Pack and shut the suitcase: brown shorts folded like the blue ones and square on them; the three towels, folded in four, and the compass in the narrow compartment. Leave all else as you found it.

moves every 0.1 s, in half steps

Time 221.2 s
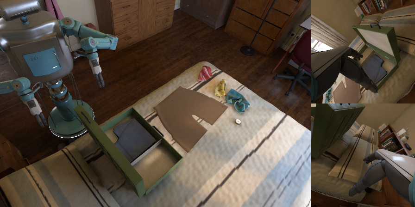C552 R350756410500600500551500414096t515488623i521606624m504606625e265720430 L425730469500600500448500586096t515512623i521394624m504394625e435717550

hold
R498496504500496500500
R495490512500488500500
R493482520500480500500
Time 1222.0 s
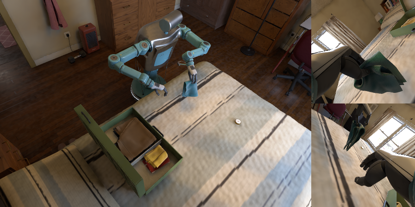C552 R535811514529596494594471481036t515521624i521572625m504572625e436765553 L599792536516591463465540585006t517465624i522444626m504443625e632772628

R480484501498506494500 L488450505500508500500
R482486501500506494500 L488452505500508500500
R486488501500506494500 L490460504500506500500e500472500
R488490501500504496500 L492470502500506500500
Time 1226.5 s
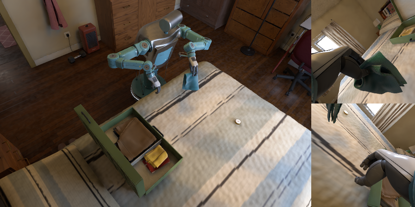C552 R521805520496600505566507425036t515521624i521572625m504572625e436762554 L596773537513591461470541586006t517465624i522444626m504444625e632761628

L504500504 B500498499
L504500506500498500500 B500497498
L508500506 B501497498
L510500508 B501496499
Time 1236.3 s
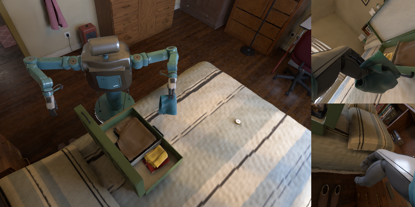C552 R337805457499600506512506401036t515521624i521572625m504572625e288762532 L543772472502591459496541591006t518465624i521444626m504444625e553760585

B507487482
B505494489
B511490480
B521480463
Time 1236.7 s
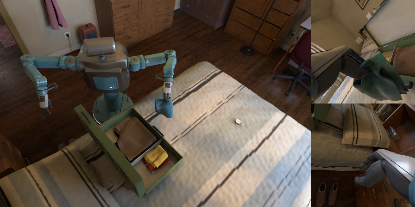C552 R329804458499600506507506400036t515521624i521572625m504572625e281762535 L536773464500591459499541591006t518465624i521444626m504444625e548760573

B530470448
B534465440
B534465440
B530469446
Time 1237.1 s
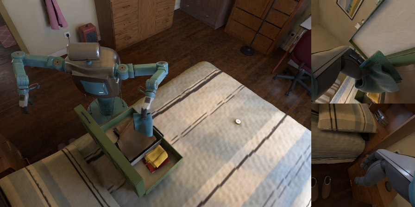C552 R291805460501600506488506401036t515521624i521572625m504572625e261762544 L495772426492591460517541590006t519465624i521444626m504445625e531760536

B523477459
B513487476
hold
hold
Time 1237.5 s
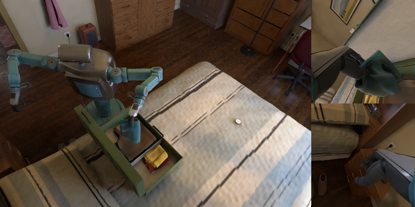C552 R278805462501600506482507402036t515521624i521572625m504572625e252762550 L480772416490591461523541589006t519465624i521444626m504445625e521760519

hold
hold
hold
hold
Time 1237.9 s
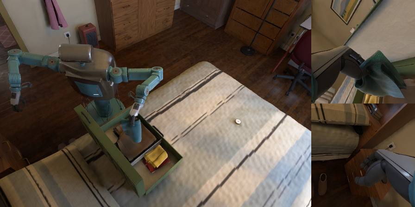C552 R279805462501600506482506402036t515521624i521572625m504572625e253762550 L482772417490591460522541588006t519465624i521444626m504445625e521760520

hold
hold
hold
hold
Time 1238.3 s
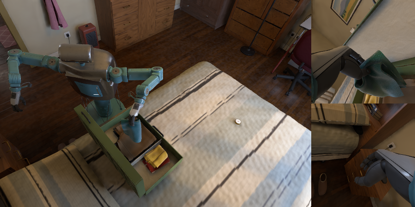C552 R279805462501600506482506402036t515521624i521572625m504572625e253762550 L482772417490591460522541588006t519465624i521444626m504445625e521760520

hold
hold
hold
hold
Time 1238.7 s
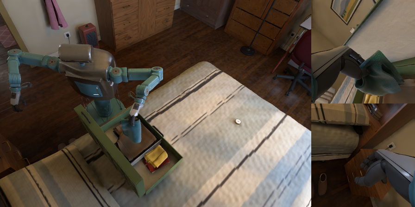C552 R279805462501600506482506402036t515521624i521572625m504572625e253762550 L481772417490591460522541588006t519465624i521444626m504445625e521760520

hold
hold
hold
hold
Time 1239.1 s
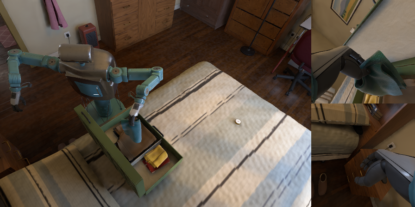C552 R279805462501600506482506402036t515521624i521572625m504572625e253762550 L481772417490591460522541588006t519465624i521444626m504445625e521760520

hold
hold
hold
hold
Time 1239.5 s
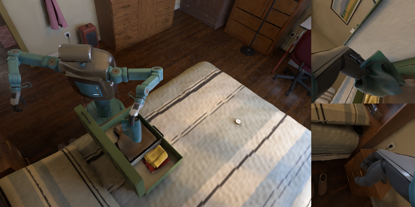C552 R279805462501600506482506402036t515521624i521572625m504572625e253762550 L481772417490591460523541588006t519465624i521444626m504445625e521760520

hold
hold
hold
hold
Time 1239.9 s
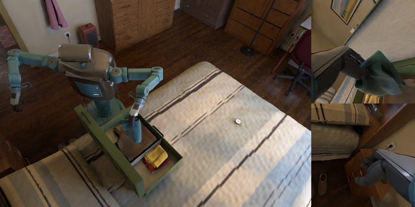C552 R279805462501600506482506402036t515521624i521572625m504572625e253762550 L481772417490591460523541588006t519465624i521444626m504445625e521760520

hold
hold
hold
hold
